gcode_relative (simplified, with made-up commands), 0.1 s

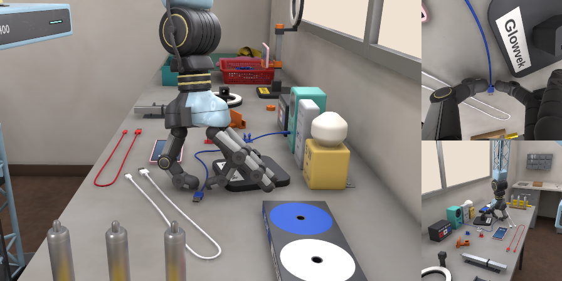R 597 -158 10, 11 -19 -98, 99 -10 13, 11, tips 0 -18 158, 30 122 159, 0 15 160, -30 124 157. Camera 722 -829 351, -15 93 -34, 99 16 1

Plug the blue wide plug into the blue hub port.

G91 G1 X0.0 Y0.0 Z0.0 A0.0 B0.0 C0.0 S7.6
M100 (thumb) 0.0 -3.1 -0.9
M100 (middle) 0.0 1.9 -0.2
